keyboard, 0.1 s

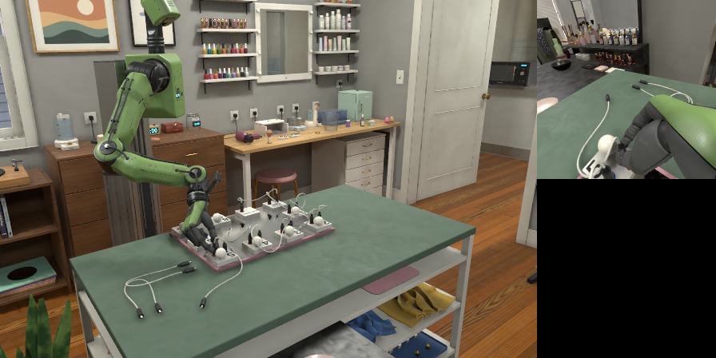R -165 523 1078, 54 78 -30, -55 6 -83, 0, tips 16 38 124, 18 59 125, 7 45 63, -10 43 55. Base. Camera 1415, -1 29 96, 100 2 0

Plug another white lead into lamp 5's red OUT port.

> f1 index 0 -1 -1
